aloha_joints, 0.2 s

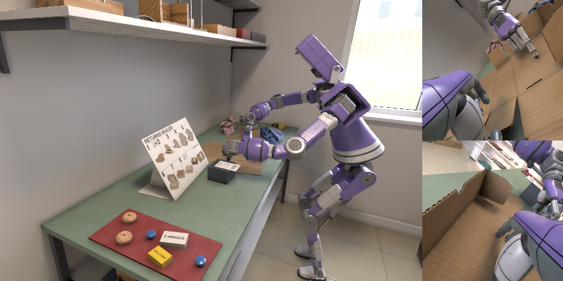R joints 98 34 -96 82 109 -46 -57, 502 -39 812, 0 2 -100, -1 100 2, 76, tips 15 -17 121, 15 105 123, 6 44 74, -10 40 66. L joints 69 32 -34 59 101 -64 -85, 608 162 826, 24 -31 -92, -21 91 -36, 30, tips 16 -16 107, 16 -78 108, 6 -44 75, -10 -40 66. Torso joints 424. Base. Camera 431 1452 1410, 20 -92 -34, -98 -22 2
[1.201, 0.553, -0.600, 1.032, 1.755, -1.109, -1.492, 0.31, 0.016, -0.016, 0.107, 0.016, -0.078, 0.108, 0.006, -0.044, 0.075, -0.010, -0.040, 0.066, 1.717, 0.591, -1.672, 1.436, 1.905, -0.805, -0.993, 0.79, 0.015, -0.017, 0.121, 0.015, 0.105, 0.123, 0.006, 0.044, 0.074, -0.010, 0.040, 0.066, 0.424, 0.000, 0.000, 0.000]

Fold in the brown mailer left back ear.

[1.206, 0.542, -0.603, 1.023, 1.754, -1.105, -1.491, 0.28, 0.017, -0.018, 0.106, 0.016, -0.078, 0.108, 0.006, -0.044, 0.075, -0.010, -0.040, 0.066, 1.691, 0.578, -1.680, 1.400, 1.906, -0.804, -1.025, 0.64, 0.012, -0.005, 0.123, 0.016, 0.091, 0.127, 0.006, 0.044, 0.074, -0.010, 0.040, 0.065, 0.423, 0.000, 0.000, 0.000]
